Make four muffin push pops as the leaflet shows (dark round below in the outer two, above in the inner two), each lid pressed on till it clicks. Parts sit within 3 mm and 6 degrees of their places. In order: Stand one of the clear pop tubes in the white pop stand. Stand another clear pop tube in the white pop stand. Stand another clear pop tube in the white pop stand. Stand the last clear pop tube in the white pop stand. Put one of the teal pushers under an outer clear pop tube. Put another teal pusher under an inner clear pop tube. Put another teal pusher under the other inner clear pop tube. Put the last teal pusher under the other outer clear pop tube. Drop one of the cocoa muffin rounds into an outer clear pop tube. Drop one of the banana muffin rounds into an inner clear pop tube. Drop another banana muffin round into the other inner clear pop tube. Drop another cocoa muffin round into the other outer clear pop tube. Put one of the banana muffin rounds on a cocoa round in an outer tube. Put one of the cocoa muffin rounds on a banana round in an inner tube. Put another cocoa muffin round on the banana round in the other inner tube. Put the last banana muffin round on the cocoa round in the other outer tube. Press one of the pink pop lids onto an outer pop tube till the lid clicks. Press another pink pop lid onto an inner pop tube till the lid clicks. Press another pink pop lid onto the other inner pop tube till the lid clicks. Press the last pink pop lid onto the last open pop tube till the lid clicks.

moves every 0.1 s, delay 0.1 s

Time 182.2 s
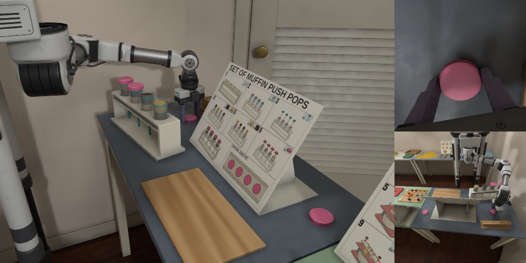C527 R493639550500600501581500558056e407566531

R498472498500500500490e494489500
R495459493
R491453488
R486452484
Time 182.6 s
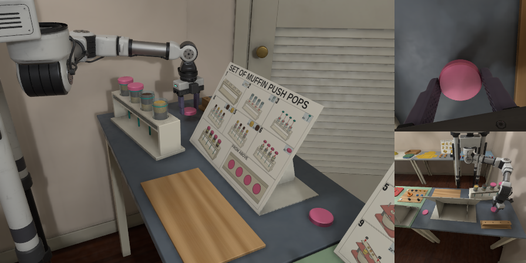C527 R492628548500600501581499558055e404561531

R482455479
R478458475
R476461472
R474465469
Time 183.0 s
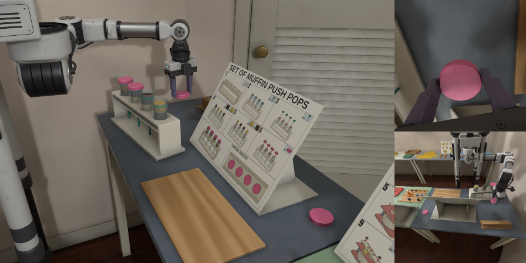C527 R485608540500600501581499558055e395550529

R472468467
R471471465
R470475463
R468483462
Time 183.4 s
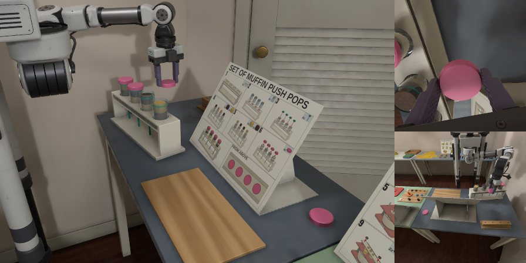C527 R474594526500600501581499558055e384542525

R468491463
R476503472
R486512483
R494511492
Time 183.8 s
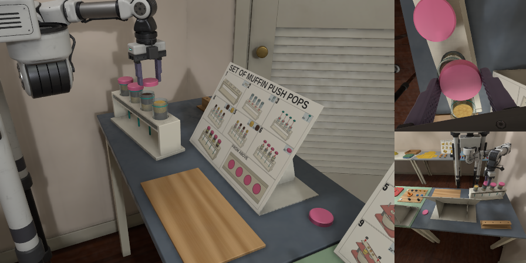C527 R461590511500600501581499558055e372540519

hold
hold
hold
R500504500
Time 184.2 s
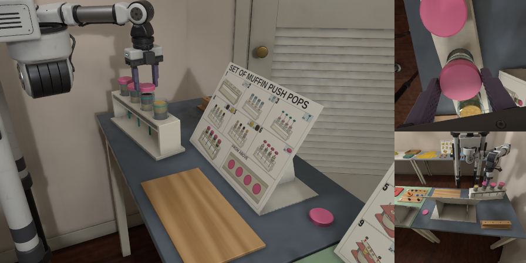C527 R460592509500600500581500558055e370541519

R500508500
R500509500
R500509501
R500508501
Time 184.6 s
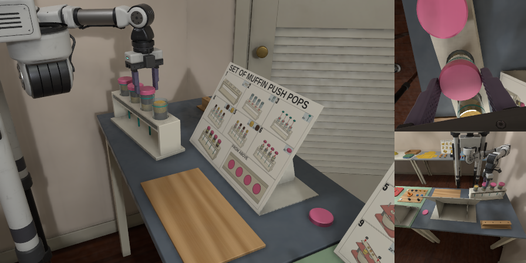C527 R460596509500600500581500558055e370542519

R500508500
R500507500
R500508500
R500511500
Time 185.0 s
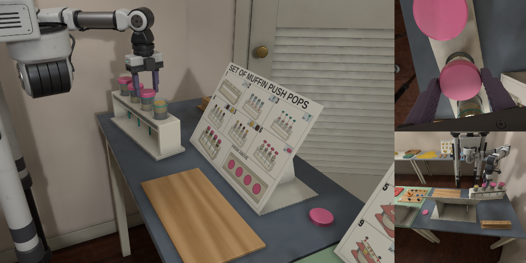C527 R460597509500600501581499558055e370544519

R500512500
R500511500
R500508500
R500502500
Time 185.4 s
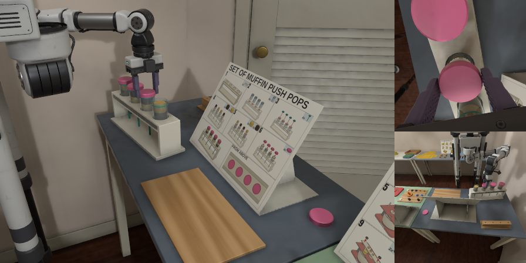C527 R460599509500600501581499558056e370544519

R500495500
R500489499
R500486499
R500491500
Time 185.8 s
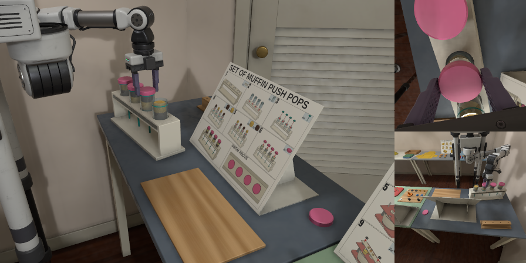C527 R460596509500600500581500558056e370543519

hold
hold
hold
R500507500
R500513499
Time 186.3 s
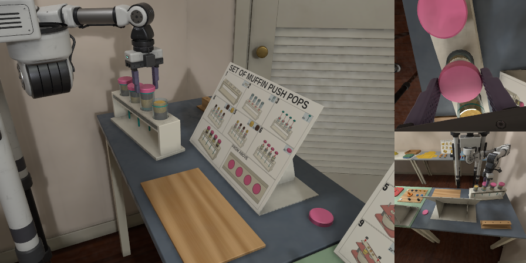C527 R460594509500600500581500558056e370542519

R500511499
R500507500500500500522
hold
hold
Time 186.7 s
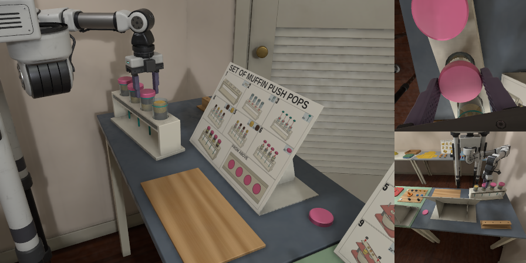C527 R460599509500600500581500558056e370544519

hold
hold
R500501499
R500499499
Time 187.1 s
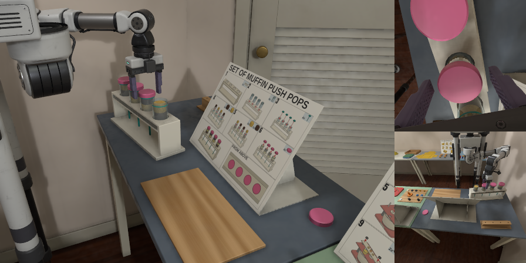C527 R460599509500600500581500558078e370544519

R500488497500501500500
R501477493
R503473479501502501500
R505475464501503501500
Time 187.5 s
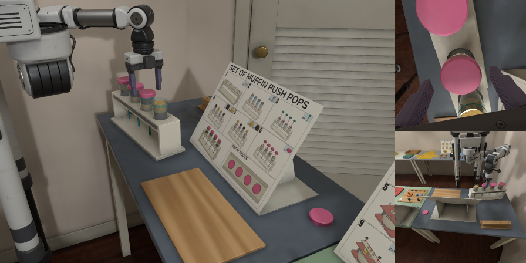C527 R460594507500600500582500558078e371542519

R507480455501504501500
R509485451501504501500
R511489449501504501500
R513491449501504501500
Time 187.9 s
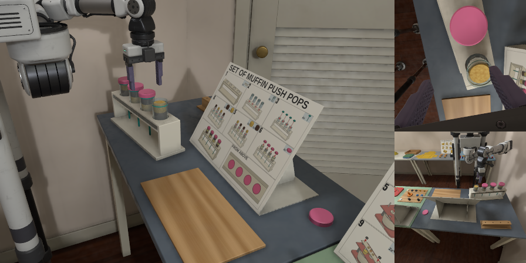C527 R463585490499600503585500553078e380532521

R515493450501504501500e553486509
R517494450500504501500e562493509
R520496451500504500500e570497505
R523497452501504500500e575498500
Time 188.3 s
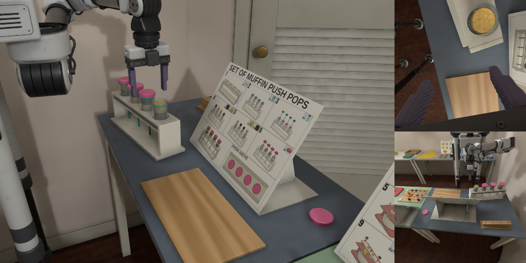C527 R468582471498600505587500549078e402525524

R525498453501504501500e580503494
R527499454500504501500e576501486
R530500456500504500500e573505480
R533502459501504500500e567503474
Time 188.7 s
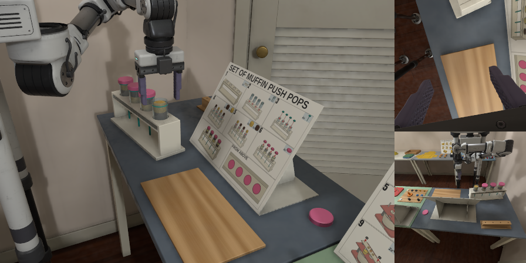C527 R479580450497600507590500543078e435525521

R536503461501504501500e558498469
R538504463501504500500
R540505466501504500500
R543506469501504500500
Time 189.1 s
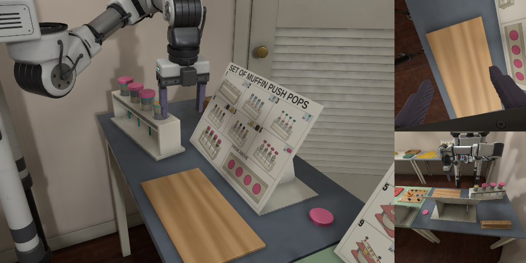C527 R495582431496600509593501537078e461524508

R545508472501504500500
R546509475501504499500
R547510478501504499500
R549512481501504500500
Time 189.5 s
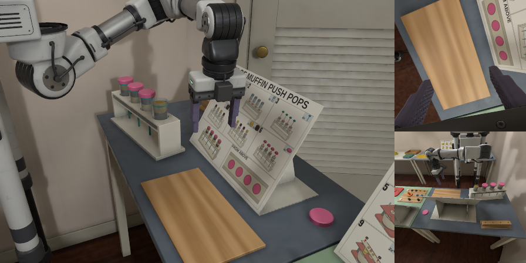C527 R514585418496599511595501532078e478525493

R551514484501504500500
R551515486501504499500
R550516489501504499500
R550518492501504499500
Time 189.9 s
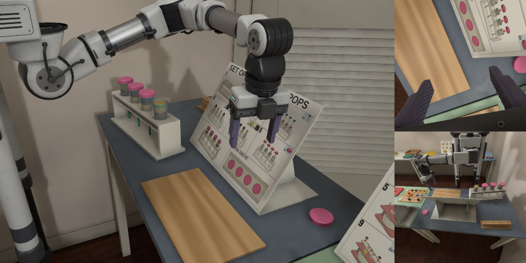C527 R535590410495599514596501527078e489531478

R551521494501504500500e517514466
R550523496501504500500
R548525498502504499500
R546529500502505499500
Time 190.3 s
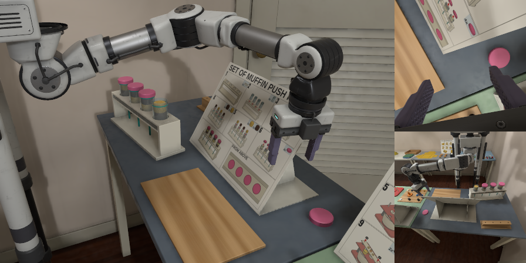C527 R553598407495599515598501522078e497538463

R542535501501505499500
R537540502501504499500
R526546503501503499500
R515549503501503499500
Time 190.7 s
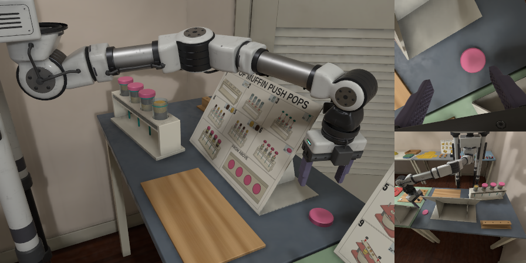C527 R572611406496598518599501516078e502549447

R508544504
R504534503
R501519502
R500507501
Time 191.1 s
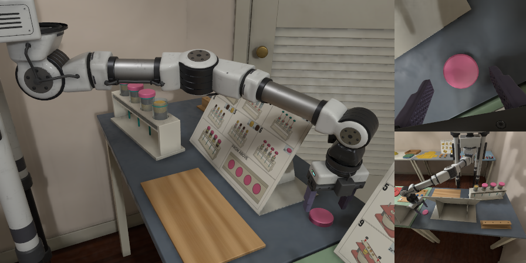C527 R577630407497598519599501513078e503560442

hold
hold
R500505502
R500511503
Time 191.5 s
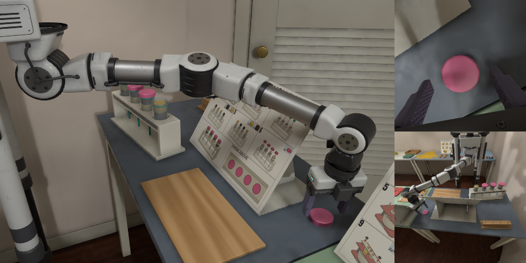C527 R577633407497598519599500512078e503561442

R499514503
R499513501
R500508500
hold
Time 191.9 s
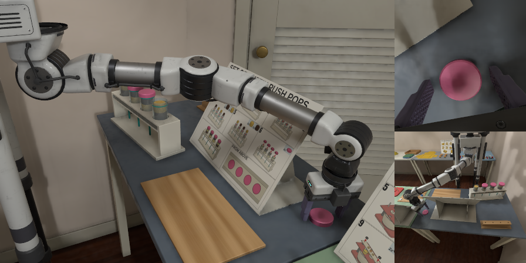C527 R577638408497598519599500513078e503563442

hold
R500500500500500500460
R500500500500500500460
R500500500500500500460
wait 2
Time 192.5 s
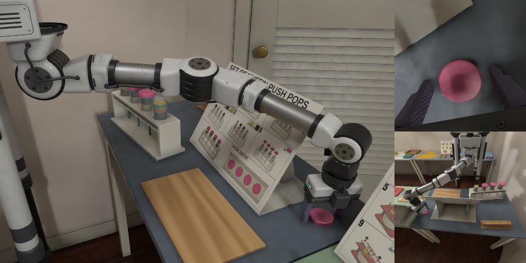C527 R577639408497598519599500512072e503564442

R500500500500500500460
R500500500500500500490
R500500500500500500490
R499498500500500500490
R496487499
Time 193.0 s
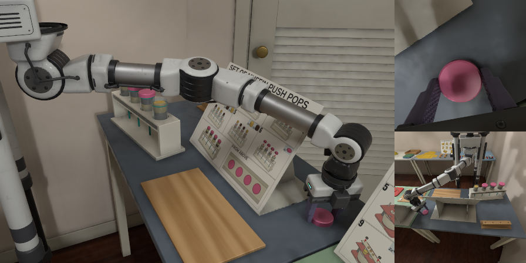C527 R577639407497598519599500512056e503564442

R491475498500499500500
R476469494500497500500
R461470491500496500500
R453473490500495501500
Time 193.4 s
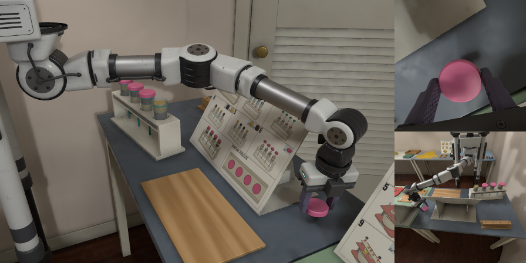C527 R570629406498598519599499515056e503557448

R449476490500495501500
R447479491500495501500
R447480493500496501500
R447481496500496501500
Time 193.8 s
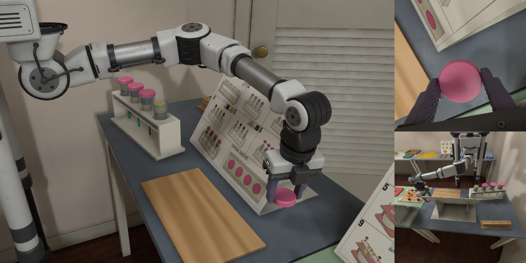C527 R548619402497598519598499522056e500547462

R446482498500495501500
R446483501500495501500
R446483504500495501500
R446483508500495501500
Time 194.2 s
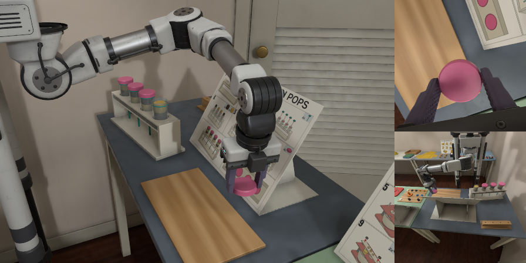C527 R525611401496598519596499528056e495539471

R447483513500495501500
R449483518500495502500
R451484522500496502500
R454485528500496501500e479502534
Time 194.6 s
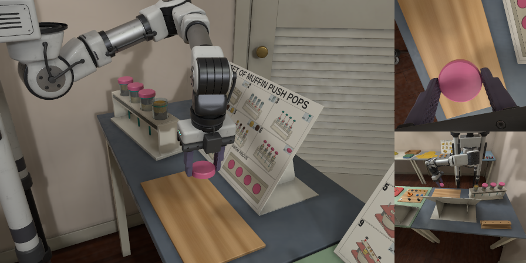C527 R503604407494598518594499535056e488531482

R458485534500495501500e474505539
R463486539500495501500e467500541
R467486543501495501500e460496542
R472487547500495501500
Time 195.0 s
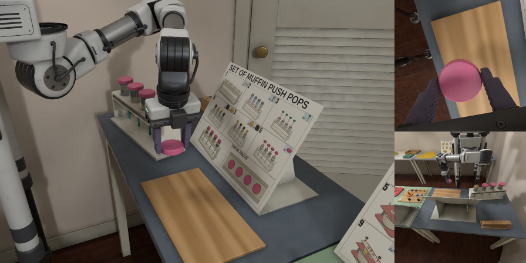C527 R486598422493598518591499541056e476531498

R476489550500496500500
R481491552500496500500
R485491553500495501500e434501533
R489492554501495501500e432501528
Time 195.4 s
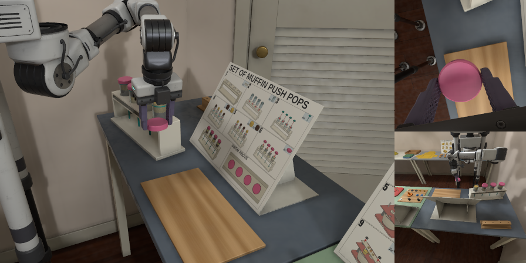C527 R477594441492598517589499546056e453531517

R491494555501496500500
R495495556500496500500
R498496556500495500500e438504509
R500498556501495500500e442488499
